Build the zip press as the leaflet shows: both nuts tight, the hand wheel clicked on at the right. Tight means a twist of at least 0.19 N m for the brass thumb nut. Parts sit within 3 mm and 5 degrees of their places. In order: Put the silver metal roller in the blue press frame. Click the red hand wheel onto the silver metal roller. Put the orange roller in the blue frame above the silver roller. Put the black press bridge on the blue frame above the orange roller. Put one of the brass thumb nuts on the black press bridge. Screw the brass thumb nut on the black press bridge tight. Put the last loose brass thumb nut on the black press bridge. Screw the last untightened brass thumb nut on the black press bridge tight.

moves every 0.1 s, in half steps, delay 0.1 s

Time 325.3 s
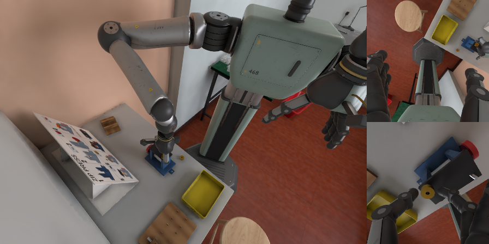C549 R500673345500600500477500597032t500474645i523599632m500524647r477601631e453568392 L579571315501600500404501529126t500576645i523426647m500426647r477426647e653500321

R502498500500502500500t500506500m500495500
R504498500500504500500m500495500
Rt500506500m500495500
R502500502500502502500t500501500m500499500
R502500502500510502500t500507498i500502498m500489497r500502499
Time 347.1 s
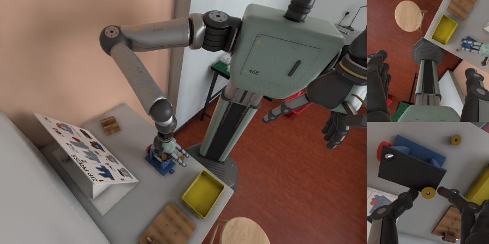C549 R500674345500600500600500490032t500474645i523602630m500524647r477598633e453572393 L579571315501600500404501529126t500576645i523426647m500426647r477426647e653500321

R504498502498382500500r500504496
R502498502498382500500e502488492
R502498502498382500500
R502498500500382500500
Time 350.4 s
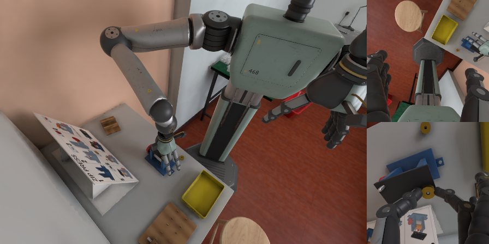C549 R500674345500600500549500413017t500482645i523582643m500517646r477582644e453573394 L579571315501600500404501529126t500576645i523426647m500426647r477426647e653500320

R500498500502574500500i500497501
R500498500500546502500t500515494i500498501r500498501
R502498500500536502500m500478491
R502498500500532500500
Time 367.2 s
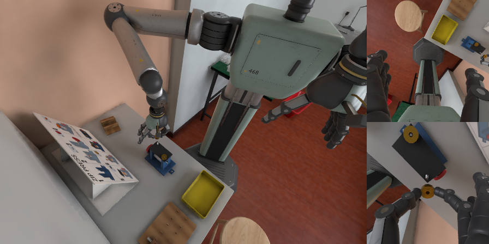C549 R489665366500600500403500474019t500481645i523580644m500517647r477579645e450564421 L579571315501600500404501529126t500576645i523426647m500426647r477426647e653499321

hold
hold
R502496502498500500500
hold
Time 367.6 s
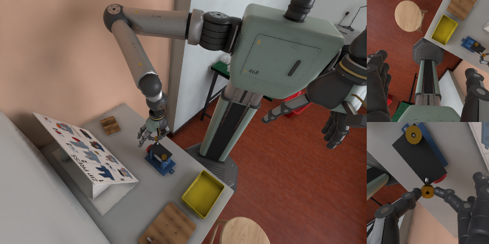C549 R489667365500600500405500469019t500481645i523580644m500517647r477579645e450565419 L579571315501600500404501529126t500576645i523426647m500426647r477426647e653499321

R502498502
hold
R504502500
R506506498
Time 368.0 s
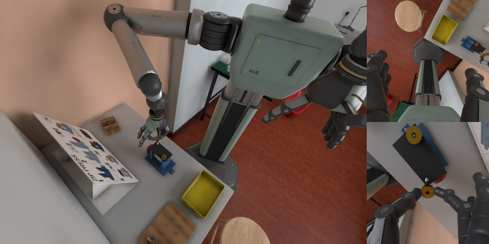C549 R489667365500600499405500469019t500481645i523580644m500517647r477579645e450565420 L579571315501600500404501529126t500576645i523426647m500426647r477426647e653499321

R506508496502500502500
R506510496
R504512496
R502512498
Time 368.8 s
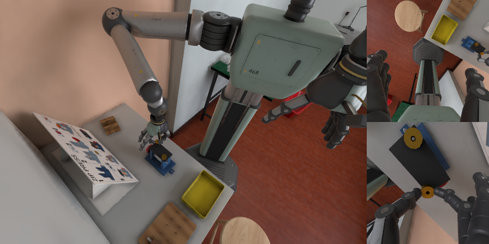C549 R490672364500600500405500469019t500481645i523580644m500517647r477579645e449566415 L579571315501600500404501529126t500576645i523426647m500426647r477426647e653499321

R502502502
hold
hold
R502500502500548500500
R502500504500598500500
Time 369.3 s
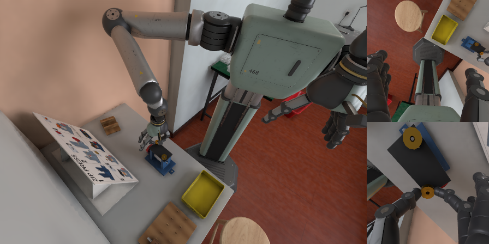C549 R490673364500600500405500469019t500481645i523580644m500517647r477579645e449566415 L579571315501600500404501529126t500576645i523426647m500426647r477426647e653499321

R502500504502616500500
R502500504502618500500e500498494
R502500502502618500500
R502500502502618500500
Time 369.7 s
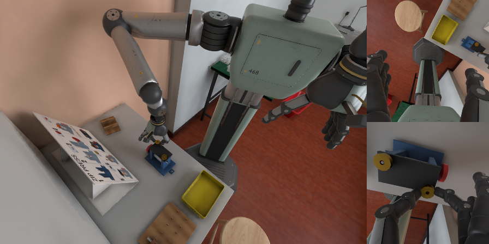C549 R490673364500600500411500546018t500480645i523580644m500517647r477579645e449567415 L579571315501600500404501528126t500576645i523426647m500426647r477426647e653499321

R502500504500618500500
R504500504500618500500
R504500502502618500500
R504500502502618500500e500498492
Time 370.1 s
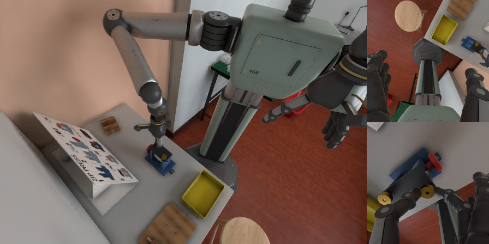C549 R490673364500600500479500598018t500480645i523580644m500517647r477579645e450567416 L579571315501600500404501529126t500576645i523426647m500426647r477426647e653499321

R502500502502618500500
R502500502502618500500
R502500502502618500500
R502500502502618500500
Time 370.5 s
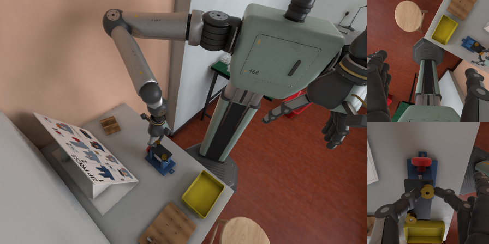C549 R490673364501600500562500578018t500480645i523580644m500517647r477579645e450567416 L579571315501600500404501529126t500576645i523426647m500426647r477426647e653499321

R502500502502618500500
R502500502500618500500e500498498
R502500502500616500500
R502498500502610500500
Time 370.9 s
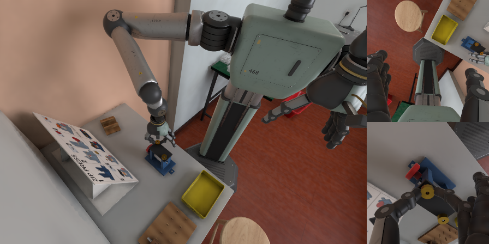C549 R490673364500600500600500502018t500480645i523580644m500517647r477579645e450568416 L579571315501600500404501529126t500576645i523426647m500426647r477426647e653499321

R502498502502568500500
R502500502500524500500
hold
hold
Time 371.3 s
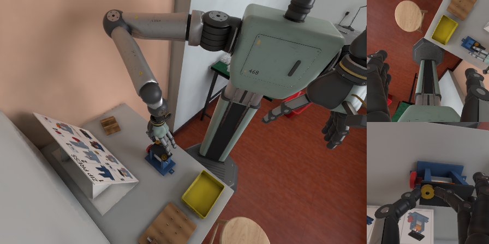C549 R490673364500600500587500451018t500480645i523580644m500517647r477579645e450568416 L579571315501600500404501529126t500576645i523426647m500426647r477426647e653499321

R502498502500498500500t500505499i500499500m500493498
R502500502500496500500t500502499m500498499
Rt500499500i500501500m500501500
R502498502500488500500i500501500
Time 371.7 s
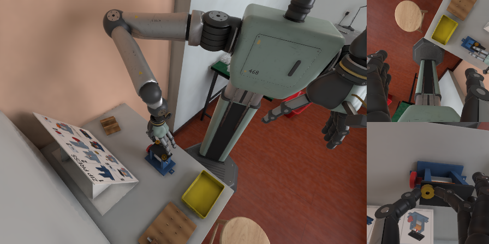C549 R490673364500600500588499452019t500480645i523579645m500517647r477579645e450568416 L579571315501600500404501529126t500576645i523426647m500426647r477426647e653499321

R502498502500448500500t500499500
R502498500498406500500t500499500m500501500
R502498500498388500500t500496500m500502500e502496492
R502498500498384502500t500494500i500507496m500506500r500508496
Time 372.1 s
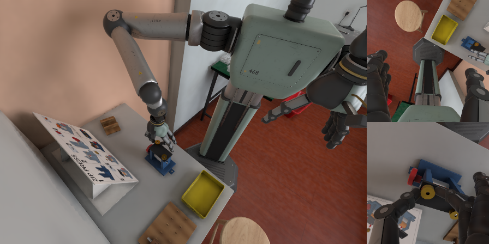C549 R490673364501600500599499488023t500479645i523581644m500519647r477579645e450568416 L579571315501600500404501529126t500576645i523426647m500426647r477426647e653499321

R504498500498382500500t500495500i500512493r500514492
R504498502498380500500t500498500i500516489m500503500r500514492
R502498502498382500500i500514489r500513491
R502498502498384500500i500510492r500511492e500496494
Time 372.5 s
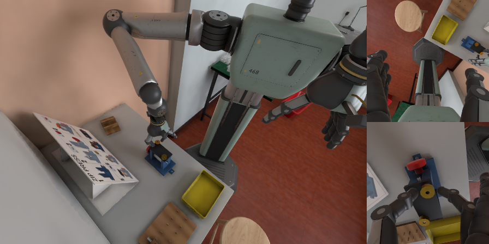C549 R490673363501600500572499569033t500474645i523591638m500524647r477590639e450568416 L579571315501600500404501529126t500576645i523426647m500426647r477426647e653499321

R502498502498382500500i500507494r500509493
R502498500498382502500i500504497
R502500502500382502500
R502498502498384500500
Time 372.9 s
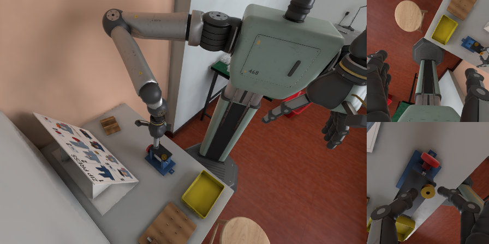C549 R490673364500600500492500600032t500474645i523601630m500524647r477601630e450567415 L579571315501600500404501528126t500576645i523426647m500426647r477426647e653500321

R502498502498382500500r500501499e500494496
R502498502498382500500
R502498500498382500500
R502498502500382500500
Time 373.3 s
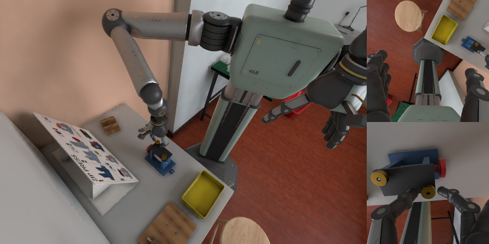C549 R490673363500600500418500557032t500474645i523602629m500524647r477602629e449567414 L579571315501600500404501529126t500576645i523426647m500426647r477426647e653499321

R502498502498382500500
R502498502498390500500
R502498502500432500500
R502498502500476500500
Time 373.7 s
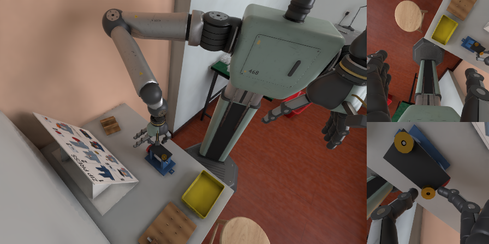C549 R490673364500600500403500474032t500474645i523602629m500524647r477603629e450567415 L579571315501600500404501529126t500576645i523426647m500426647r477426647e653499321

hold
hold
Rt500502500m500497500
Rt500505500m500494500
R502498502500502500500t500505500
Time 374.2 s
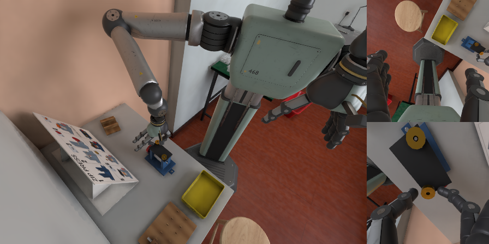C549 R490673364500600500407500464032t500474645i523602629m500524647r477603629e450567415 L579571315501600500404501529126t500576645i523426647m500426647r477426647e653499321

R502498502500504500500t500505500m500494500
Rt500505500e500494494
R502500500500510502500t500502499m500495498
R502498500500550502500t500506498i500496503m500488495r500496503
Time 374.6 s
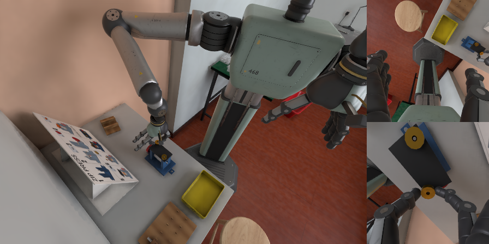C549 R490673364500600500406500466021t500480645i523602629m500519648r477603629e449567415 L579571315501600500404501529126t500576645i523426647m500426647r477426647e653499321

R502498502500594500500t500510496i500494505m500481492r500494505
R502498502500614500500t500512495i500494505m500481492r500494505
R502498502502618500500t500512495i500494505m500480491r500494505
R504498502502618500500t500514495i500494505m500479491r500494505
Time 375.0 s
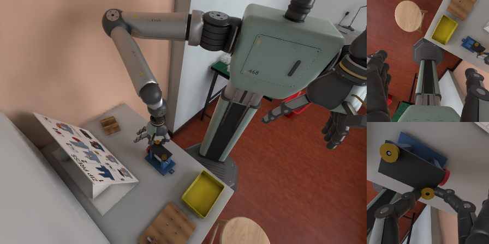C549 R490674363500600500403500524018t500481644i523597633m500516646r477598633e450567415 L579571315501600500404501529126t500576645i523426647m500426647r477426647e653499321

R504496502500618500500i500493505r500493505e500496498
R504496502500618500500i500493504m500478491r500493504
R502496500502618500500i500493504r500493504
R502496500502618500500i500493504r500493504
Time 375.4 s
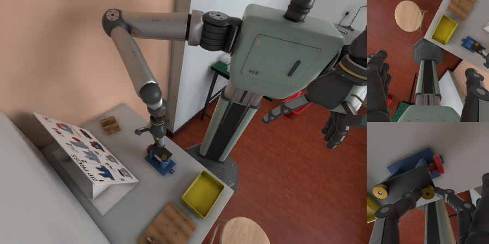C549 R490674364500600500457500590017t500481644i523590639m500517646r477590639e449567415 L579571315501600500404501529126t500576645i523426647m500426647r477426647e653499321

R504496502500616500500t500513495i500493504m500479491r500493504
R504496500500618500500t500512496i500493504m500480492r500493504
R502498500502618500500e500496494
R502496500502618500500t500511496m500481492r500496502
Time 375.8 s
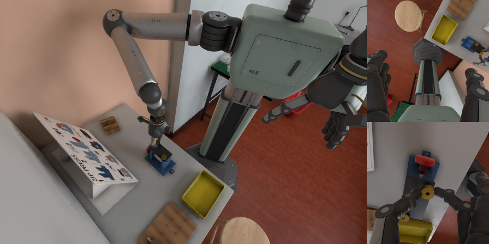C549 R490674364501600500533500594017t500481644i523583643m500516646r477583643e450568416 L579571315501600500404501529126t500576645i523426647m500426647r477426647e653499321

R502496500500618502500m500482493
R502498500500618502500t500510496m500482493
R502496500502616500500m500483493
R502496500502618500500r500499500
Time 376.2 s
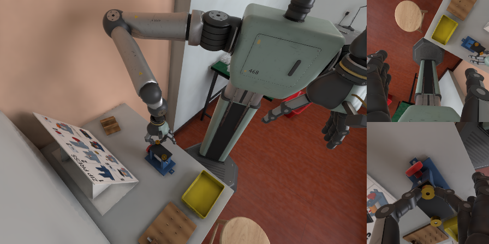C549 R490674364500600500597500523018t500481644i523579645m500517647r477579645e450568416 L579571315501600500404500529126t500576645i523426647m500426647r477426647e653499321

R502498500500610500500
R502496500500570500500t500509497m500484494
R502496500500526500500
hold
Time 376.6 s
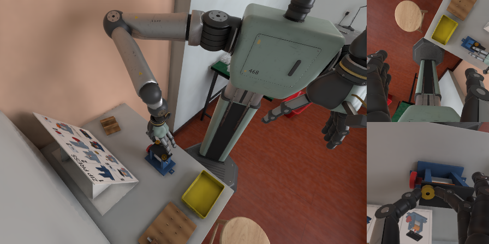C549 R490674364500600500588500452018t500481644i523579645m500517647r477577645e450568416 L579571315501600500404501529126t500576645i523426647m500426647r477426647e653499321

hold
R502496500500498500500t500507498m500488496
R502496500500496500500t500502499m500496499
Rt500499500m500501500
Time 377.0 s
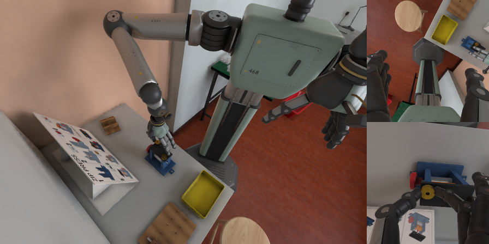C549 R490674364500600500587500450018t500481645i523579645m500517647r477577645e450568416 L579571315501600500404501529126t500576645i523426647m500426647r477426647e653499321

R502498502498488500500
R502498502498448500500t500499500m500501500e500492496
R502498502500406500500
R502498500500386500500t500497500m500503500
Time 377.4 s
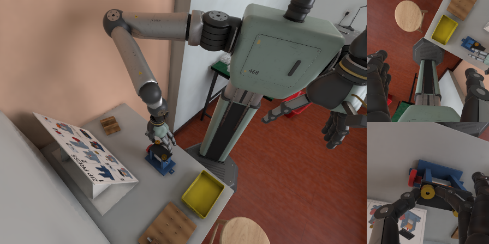C549 R490673363501600499597499476022t500479645i523579645m500519647r477577645e450568416 L579571315501600500404501528126t500576645i523426647m500426647r477426647e653499321

R502500504498384500500t500494499i500508496m500506499r500508496
R502498504498382500500t500495500i500514492m500506499r500514492
R502498502498382502500t500497500i500514492m500503500r500514492
R502498500498382502500i500511492m500501500r500513491
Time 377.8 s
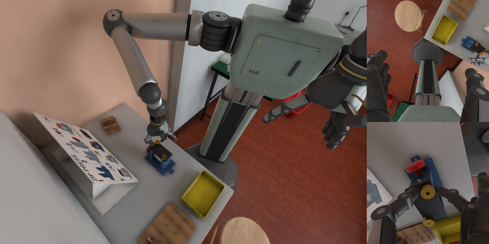C549 R490673364501600500580499560032t500474645i523588640m500524646r477586640e450568416 L579571315501600500404501528126t500576645i523426647m500426647r477426647e653499321

R502498502498384500500i500509493r500510493e500492494
R502498502500384500500i500508494r500508494
R502498500498382500500i500507494
R502498502498382500500r500504497
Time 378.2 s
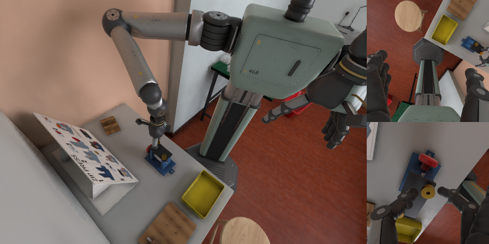C549 R490673363500600501504499600032t500474645i523600631m500524647r477598632e449567415 L579571315501600500404501529126t500576645i523426647m500426647r477426647e653499321

R502498502498382500500i500502498r500503498
R502498502498384500500i500504497r500503498
R502498502498384500500
R502498502498382502500i500502498e500494492
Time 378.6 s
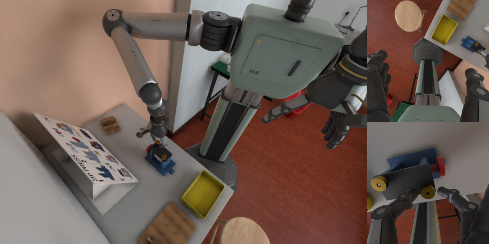C549 R490674364500600500425500566032t500474645i523601630m500524647r477603629e450567415 L579571315501600500404501529126t500576645i523426647m500426647r477426647e653499321

R504498502498382502500
R502498500498382500500
R502498502500392500500
R502498502500432500500
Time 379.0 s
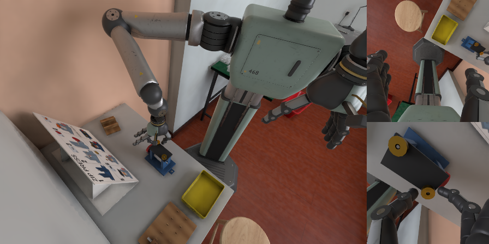C549 R490674363500600500401500485032t500474645i523602629m500524647r477603629e449567414 L579571315501600500404501529126t500576645i523426647m500426647r477426647e653499321

hold
R502498502500496500500
hold
hold
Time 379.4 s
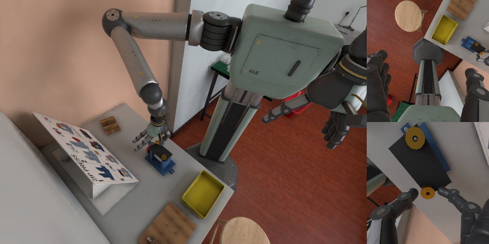C549 R490674364500600500406500465032t500474645i523602629m500524647r477603629e449567414 L579571315501600500404501529126t500576645i523426647m500426647r477426647e653499321

R502498502500502500500t500501500m500498500
Rt500505500m500495500
R502498500500502500500
R502498500500504500500m500495500
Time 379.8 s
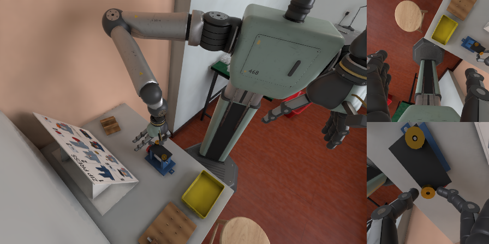C549 R490674364500600500406500465028t500476645i523602629m500522647r477603629e450567414 L579571315501600500404501529126t500576645i523426647m500426647r477426647e653499321

Rt500504500m500495500
R502498502500510502500t500504500
R502498502500550502500t500505498i500499501m500492497r500499501
R502498502500594500500t500511496i500494505m500481492r500496503
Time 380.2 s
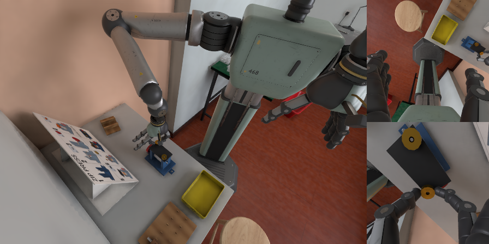C549 R490673364499600500403500474020t500480645i523602629m500518647r477603629e449567414 L579571315501600500404501529126t500576645i523426647m500426647r477426647e653499321

R502498500500614500500t500516493m500474487r500493506e498496498
R502498500500618500500i500494505m500476489
R502498500502618500500t500516494i500494505m500476489r500494505
R502498500502618500500i500494505r500494505
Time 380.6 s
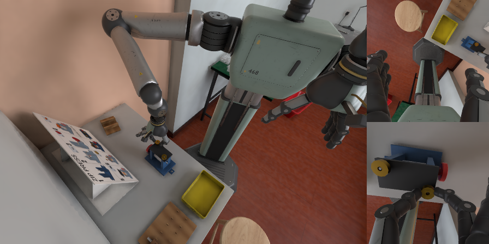C549 R490674364500600500417500556017t500481644i523597634m500516646r477597634e449567414 L579571315501600500404501529126t500576645i523426647m500426647r477426647e653499321

R502498500500618500500i500493505r500493505
R502498500500620500500
R502496500502618500500e498496498
R502496500502618500500t500515494i500497502
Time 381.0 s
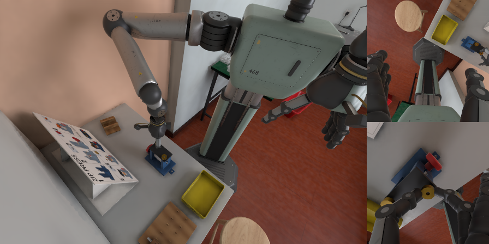C549 R490674364501600500491500600017t500482644i523589640m500517646r477588641e450568415 L579571315501600500404501529126t500576645i523426647m500426647r477426647e653499321

R502498500502618502500i500496502
R502498500500618502500t500514495m500477490
R502496500500618500500
R502496500500618500500t500513495i500496502m500478490
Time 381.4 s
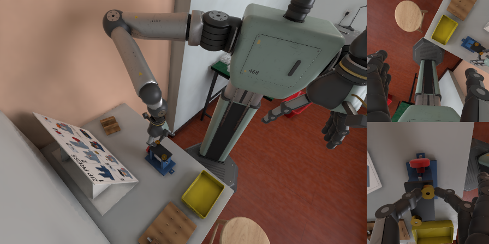C549 R490674364500600500572500569017t500482644i523585642m500517646r477586642e450568415 L579571315501600500404501529126t500576645i523426647m500426647r477426647e653499321

R502498500502618500500i500496502e498496496
R502498500502616500500t500512495i500496502m500479491
R502496500500618500500i500497501
R502496502500612500500i500497501
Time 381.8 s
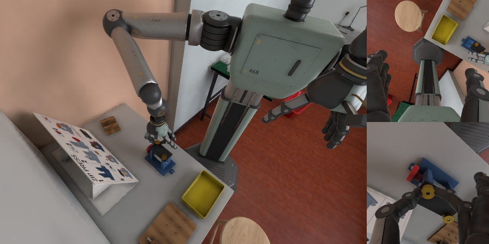C549 R490674364500600500599500488017t500482644i523581644m500517646r477586642e450568415 L579571315501600500404501529126t500576645i523426647m500426647r477426647e653499321

R502498500500568500500i500497501
R502498500500524500500m500480492
hold
hold
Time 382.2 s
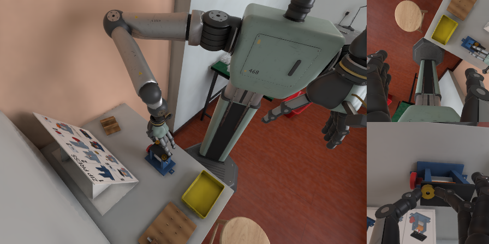C549 R490674364500600499585499448017t500482644i523578645m500517646r477586642e450568416 L579571315501600500404501529126t500576645i523426647m500426647r477426647e653499321

R502496500500498500500t500509497m500485494r500502499
R502496500500496500500t500503499m500495498r500501500
Rt500499500m500501500
R502498500500488500500r500499500
R502498502500452500500t500499500
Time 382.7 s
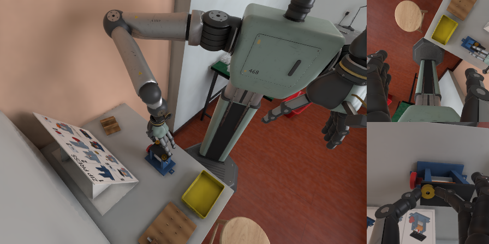C549 R490674364501600500586499449020t500481645i523578645m500518647r477586642e450568416 L579571315501600500404501529126t500576645i523426647m500426647r477426647e653499321

R502498502500414500500m500501500
R502498502498396500500t500497500i500502499m500503500r500504497e500492494
R502498502498394500500t500494500i500509495m500505500r500506496
R502498502498392502500t500494500i500514492m500505500r500512492
